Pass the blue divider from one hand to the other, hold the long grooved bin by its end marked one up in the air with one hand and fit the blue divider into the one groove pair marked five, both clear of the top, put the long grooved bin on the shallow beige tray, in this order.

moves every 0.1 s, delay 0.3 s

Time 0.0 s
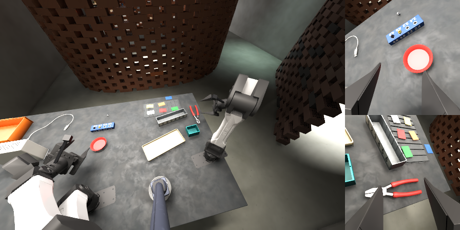C550 R547633376426559532493446584075 L391634312486566574578554467075

hold
R498498502500498498500 L502496504501503501500
R495494504500495494500 L506490510502508502496
R490493510502489488500 L513482519503517505500
R485493518504481481500 L523473531503527508493
R480494526507474474500 L531462542506536512500
R476496533510469468497 L538454551508544514496
R472503540513467464500 L544454555511548515500
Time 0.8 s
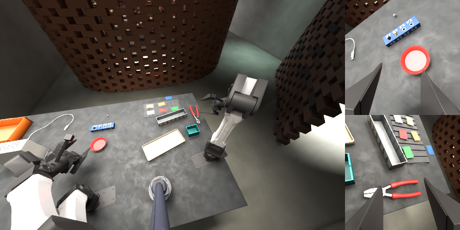C550 R544631378428564527482444581075 L394633315495567574574552458068

R469508547518466460495 L550457557512551515497
R466515550521467459500 L556463554513552514500
R464521552524468459500 L562471550512552512496
R462530556527469460500 L565477547512552510500
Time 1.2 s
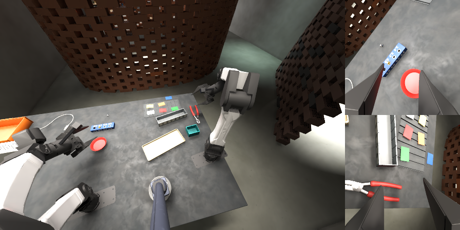C550 R532628392444581518438445556070 L408621332524565572540561432061

R459538559529470461500 L567482545513551508496
R456543562532472464500 L567487542513550506500
R452546564534474466497 L567492540514549505497
R452548560534476470500 L569496536514548504500
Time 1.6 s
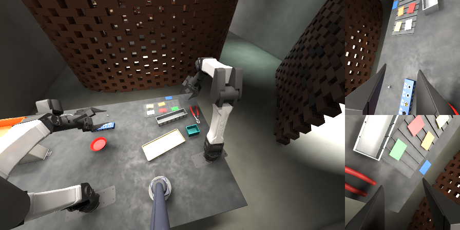C550 R516635404467592523409462520070 L426614349551561561498571430053

R455548554532479474500 L572499532515548502497
R462541546528483479500 L572502525514546501500
R472531538523488484500 L569505518512542500500
R483521529517492488500 L557507509509535499500
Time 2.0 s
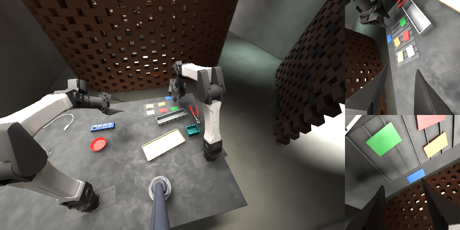C550 R500649415483590540402486489067 L446612364571557542467580449047

L543508502506527499500
R499510515 L527507496502519498500
hold
hold
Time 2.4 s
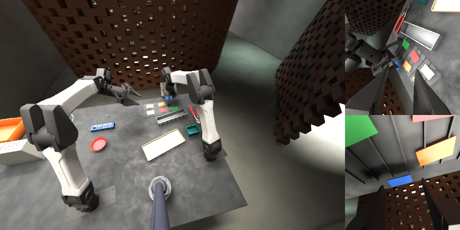C550 R494654420487585551402497479067 L462613370580553526454584471047

hold
R501509505 L501501496499503499500
R502507508501500498500 L494494492503503499500
R504504511 L483486485508504499500
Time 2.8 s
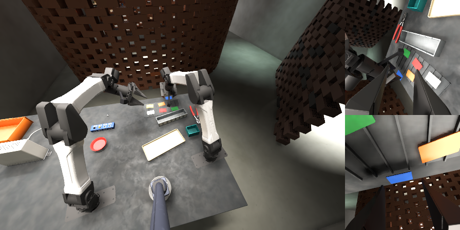C550 R494653422488584553402499479067 L465613369582553520452584476047

R504504513500501498500 L467482476515508500500
R503503514 L450479466522512500500
R502503515501501498500 L434475458531516501500
R503504514501501498500 L427475452537519501500
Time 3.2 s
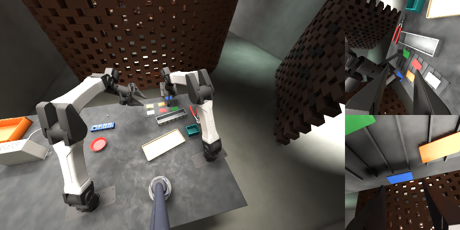C550 R495654423488584554402499480067 L462614367582553520450584480047

R505506511 L430477448540521501500
L439480448539521501500
L455483455533518500500
L471485462527515499500
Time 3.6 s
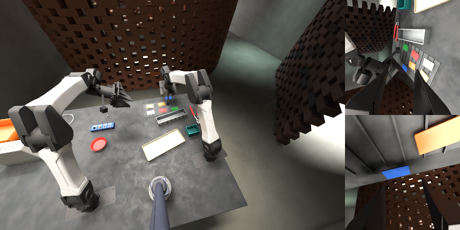C550 R493652426487582556402498480067 L441609359583550526447584509047

L487487472
hold
L502490486
hold
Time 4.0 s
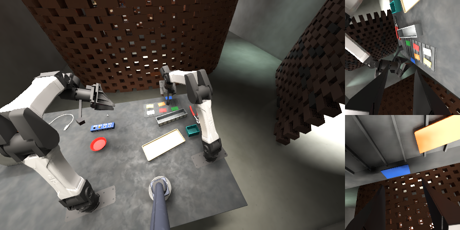C550 R493652427487582556402498480067 L428607350585545527448577536047

R506508506
R506512509500500498500
R506518513501499498500 L503491493502501498500
R507523515501499497500
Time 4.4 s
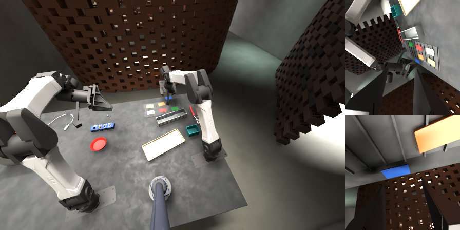C550 R493652427487582556402498480067 L427606348586543526450576542047

R506526516
R505527513500499497500
R504525510500499497500
hold
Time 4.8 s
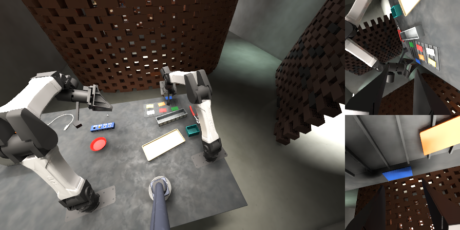C550 R494656428488582555402499480067 L427606348587543526450575542047

R502514509
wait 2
R502515508500499498500
R503516508500499498497
hold
R502517508500499498497
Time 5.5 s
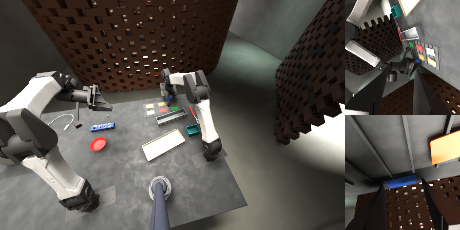C550 R495659429489583554402500480067 L427606348587543526450575542047

hold
R501516507500499499497
hold
R501516507500499499497
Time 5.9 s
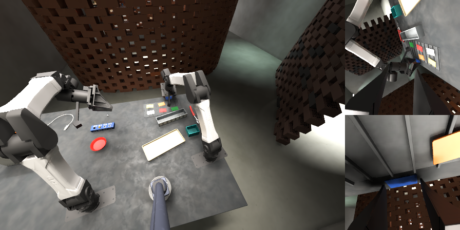C550 R495659429490583555402501480059 L427606348587543526450575542047

hold
R500516507500499499497
hold
R501516506499499499497
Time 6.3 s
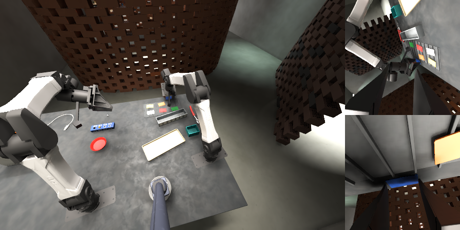C550 R495659429490583555402501479056 L427606348587543526450575542047

hold
hold
hold
hold
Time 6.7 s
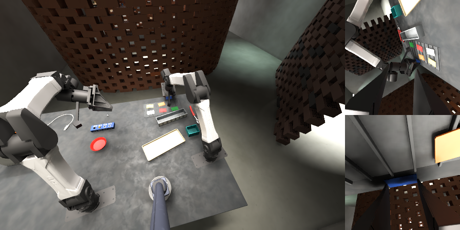C550 R495659430489582556402501479052 L427606348587543526450575542047

R497491501500498501500
R491469499503496503500 L503493495
R486457490505492505500 L506501501499500498500
R480449479508486507500 L511509508496500498500
R475440463511480509500 L520513516494500498500
R468439446513473511500 L529516525493500500500
R462443438515468513500 L538518531491500499500
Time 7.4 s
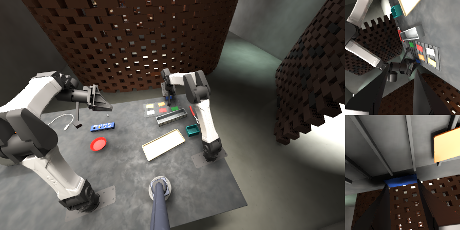C550 R494656429486582556403500477052 L428607348587543525450576542047

R461449436516465514500 L542519535490499499500
R463453436517465514500 L542516537491498499500
R466455438518465514500 L541512538492497500500
R467456438519465514500 L541510538492497500500
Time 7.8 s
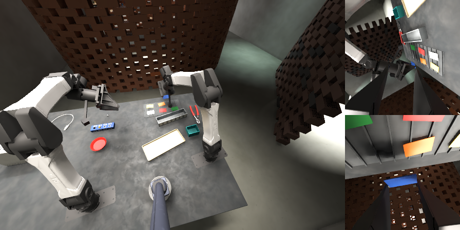C550 R487641410466574558411495454052 L438610353588543520453580537047

R469456436520464514500 L542510538491497499500
R470456435521464515500 L542513536491497499500
R471458435520466514500 L541515533490497499500
R475463444518471513500 L534514528491496499500
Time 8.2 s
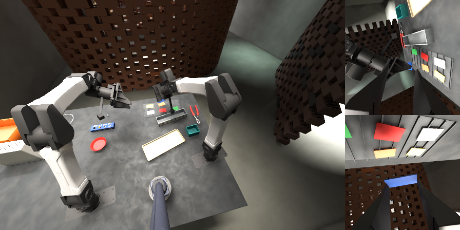C550 R479632391442562552429493429052 L450612361589542516455583531047

R480470457515477510500 L526511523
R487480473511484507497 L516507518496497500500
L509505515498497501500
R496493492505493503497
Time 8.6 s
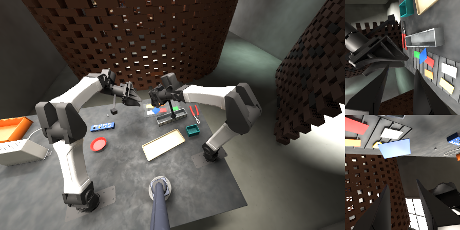C550 R473622374422547542452498412050 L461615367590542513456587524047

R497496494504495502500 L503506509
R498496495504496502497
hold
R499496495503497502497
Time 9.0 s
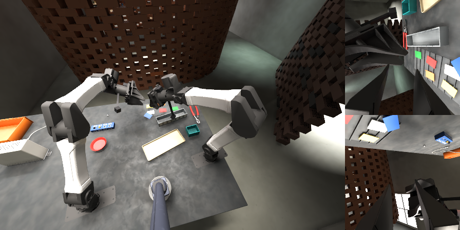C550 R472620371419544539457501409044 L463614369590541514456587521047

hold
R499495495503497502497
R500500500500500500500 L500500500500500500500
R500500500500500500497
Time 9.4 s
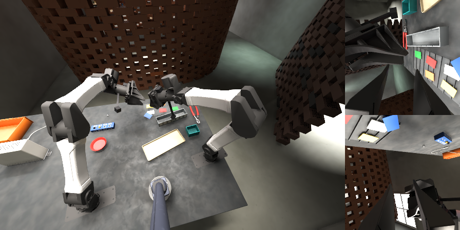C550 R471620371419544538458501409038 L463614369590542514456588521047

hold
R500500500500500500497
hold
R500499499500500500497
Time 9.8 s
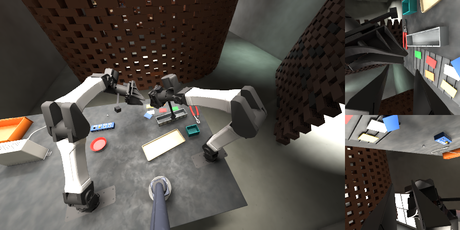C550 R472620371419544539458501409032 L463614369590542514456588521047

R500500500
R500500500500500500497
hold
R500500500500500500497
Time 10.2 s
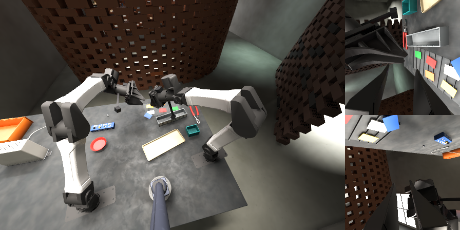C550 R472620371419544539457501409026 L463614369590542514456588521047

hold
R500500500500500500497
hold
R500500500500500500497
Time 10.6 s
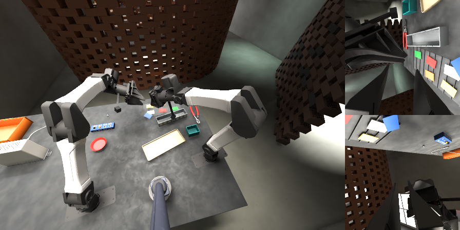C550 R472620371419544539457501410017 L463614369590542514456588521047

L500500500
R500500499500500500497
hold
R500500500500500500497
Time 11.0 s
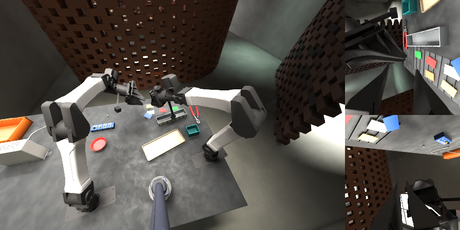C550 R472620372419544539457501410014 L463614369590542514456588521047

R500500500
R500500500500500500497
R501501500498500499500 L501502501501500502500
R503505501493499498506 L502506503501501506500
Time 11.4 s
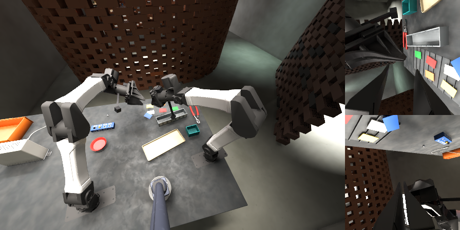C550 R472620371419544539457501410000 L463614369590542514456588521047

R508507502486499497509 L503508506504501512503
R515507504478499496500 L504509510509501520500
R523505507470500497507 L505514512513502529500
R531503504462500498500 L503523514516502537500
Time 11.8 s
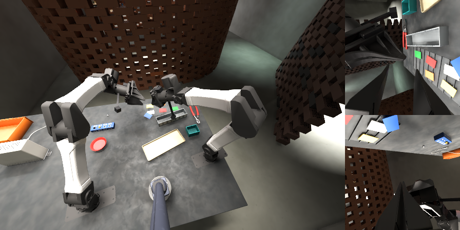C550 R473621372420547537458498409008 L463613370588544515453585524050

R536502499456500500508 L499531516521501543505
R538500492451500503500 L494538518526499546500
R537496486448500507508 L488548521528498547503
R536490483447502511500 L484557525530498546500
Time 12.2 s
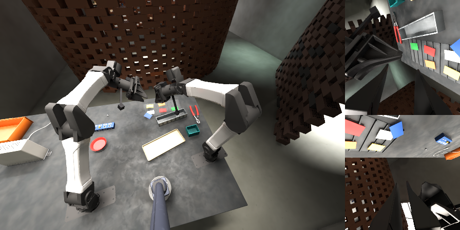C550 R482621379421556526454475415023 L466614374574563524433563539055

R534483483448504515508 L482559530531499542500
R532476485450506519500 L483561534530499537500
R529471488453507521505 L485559534526500531503
R525469491458508522500 L488550530521500525500
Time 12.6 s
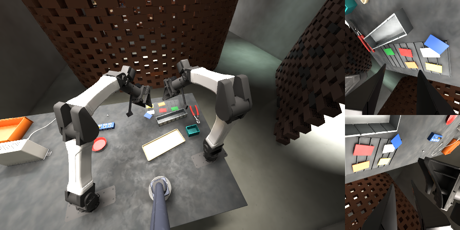C550 R494619381418556507453440435039 L465637374545583533416526548058

R520470494464508520500 L492536527516500518500
R514474494471506517500 L495523523
R508478496478504513500
L496518509
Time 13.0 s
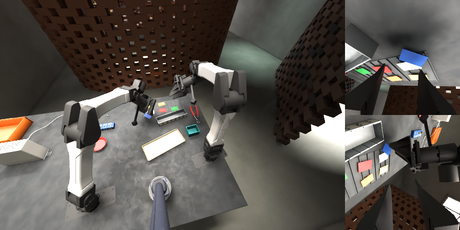C550 R503614380409542497461415464044 L463650379526585546414500550061

R501489498491501507503
R500492500494501505500
hold
hold
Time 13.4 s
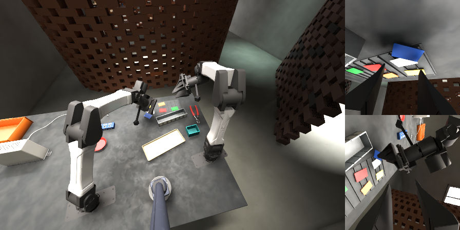C550 R504610379407535495467409476047 L462650382524583550413495549061

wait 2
L499520499498502504500
L498523498497503504500
L498527497496504505500
L498529497496505505500
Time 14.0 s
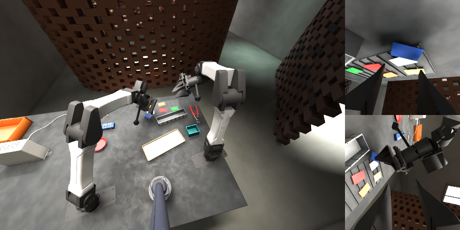C550 R504610379406534494469408476047 L462650383524583551413495549061

L497529497495504505500
L497528497
hold
L498519498
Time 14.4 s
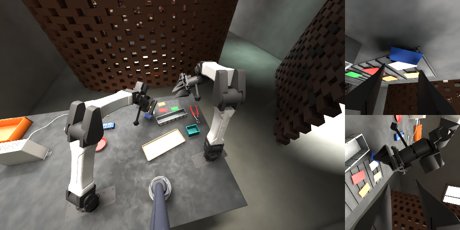C550 R504610379406534494469408476047 L462654382523584549415494552061

hold
hold
L499514499498501502497
hold
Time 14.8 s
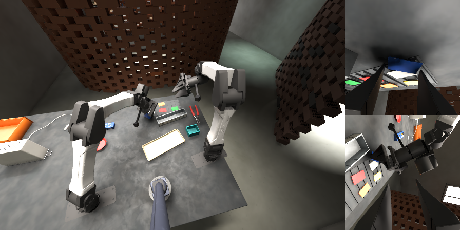C550 R504610379406534494469408476047 L461657382522585547415493553061

L499514499498501502497
hold
L499514499498501502497
hold
L499514499498501502497
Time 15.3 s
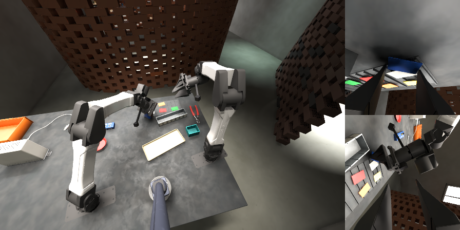C550 R504610379406534494469408476047 L461657382522585547415493553055

hold
hold
hold
hold
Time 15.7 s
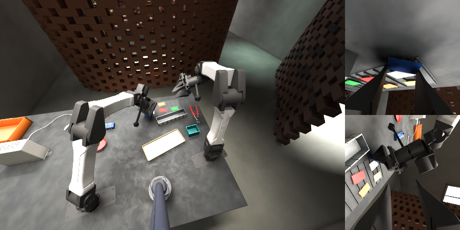C550 R504610379406534494469408476047 L461657382522585547415493553051

hold
L500490501501502499500
R500498502497501501500 L501468501503503497500
R496499500500501500500 L501455496504507495500
R490500497502500499500 L502443490505512492500
R480502495503500498500 L506423491511519487500
R470504493504500498500 L508409493517525482500
R461502492504501499500 L509409488519529481500
R456501495505502500500 L510418483518531482500
R454501499 L512435482516529485500
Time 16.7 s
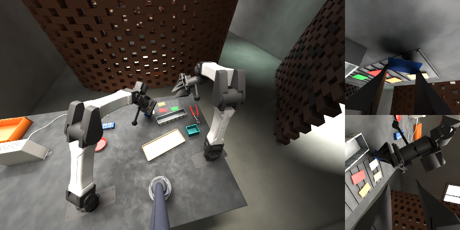C550 R501611378406534493468408477047 L462645381532582548420496560051

R453502501 L513452484513524488500
R453509504502505499500 L510469487509518492500
R454516505500505499500 L507482491
R462515505499506499500
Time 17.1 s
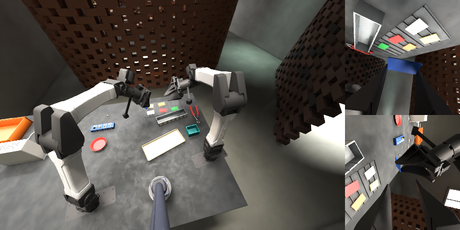C550 R489613374407535491468408475047 L463623378554567550435496576051

R471514506
R481513507
L498491498503502498500
hold
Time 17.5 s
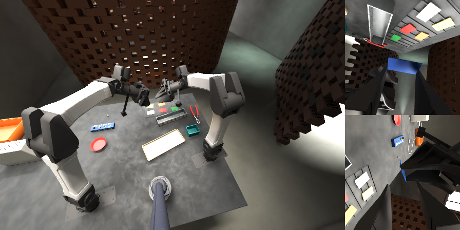C550 R477616372407535492468409475047 L465619376562563546443496582051

hold
R492511503499501498500
R487511505500500498497
R480512506503500499500
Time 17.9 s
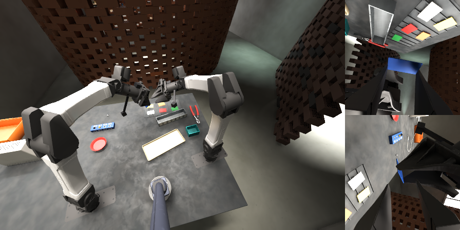C550 R474616374406534495468409475047 L465619375563563546444496583051

R474511509505500499497
R470508510
R470506511505501501497
R473504511
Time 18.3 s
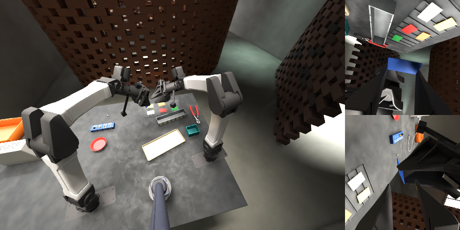C550 R471619373407536494467409474041 L465619375563563546444496583051

R478502510503502501497
hold
R488498509503502501497
hold
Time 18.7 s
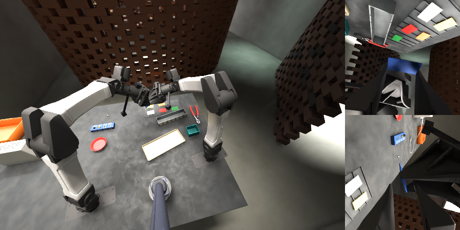C550 R465621373407536493467410472035 L465619375563563546444496583051

R492498508502502501500
hold
R493499507
R494499505
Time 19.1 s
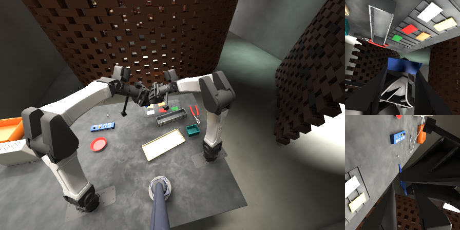C550 R463621374407536495467410471032 L465619375563563546444496583051

R496497501498500501500
R499495497496498502468
R499494496
hold
hold
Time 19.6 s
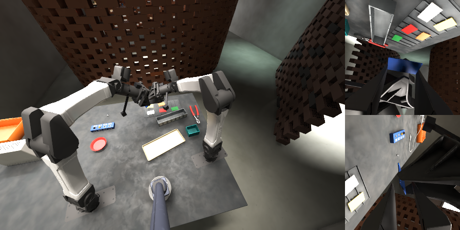C550 R463621374407535495467410471032 L465619375563563546444496583051

hold
hold
L498490498503501498521
hold
hold
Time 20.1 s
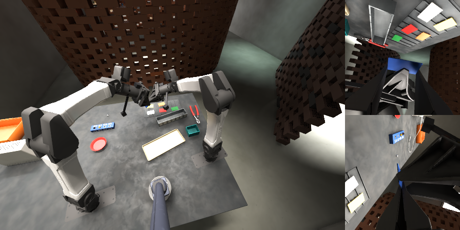C550 R463621374406535494468410472001 L465619375563563546444496583051

hold
R502492500499499501500 L496488496
R507485505502499502500 L492486490502502499500
R515481510506500500500 L487484485
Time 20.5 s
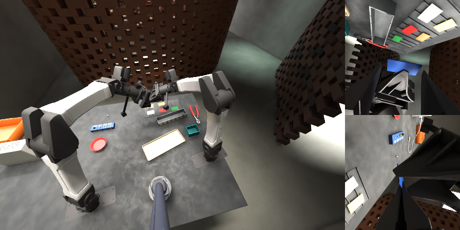C550 R463620374406535494468409472000 L465620375563563545444496583072

R526479518512502496500 L483480483502502499500
R537479522520503490500 L486488484500502501500
R545481518528502484500 L496503489497502504500
R551484512533500478500 L512521492494504508500
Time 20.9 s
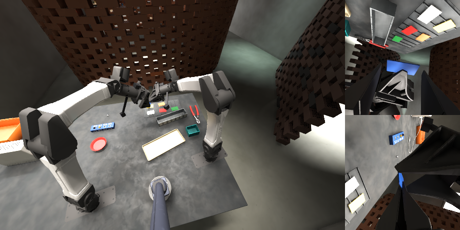C550 R467619377407537496466411470000 L463617373563562546444495583072

R555490506535496473500 L527535490491507511500
R559495504535493469500 L538548491490509515500
R564499503533491465500 L545557489489511517500
R568501502531488462500 L542562486489511518500
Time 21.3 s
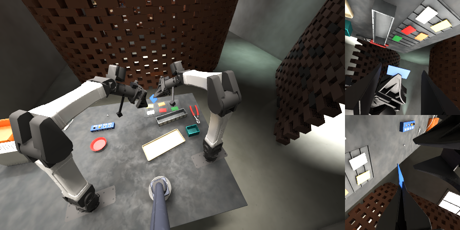C550 R477615381412548507455425452000 L464618372562565544446495584072

R570499501529485461500 L536561487490510518500
R571496500527482461500 L527554490493509517500
R570493499524480461500 L519543493495507514500
R565491497520480464500 L510531496497505511500
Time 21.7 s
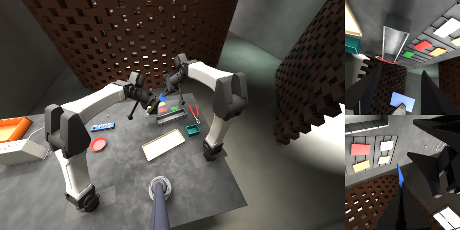C550 R491615383428568517442457431000 L479634368558576529457498590072

R555489496516482470500 L503518498
R542489495512486477500
R530489496
L499505502
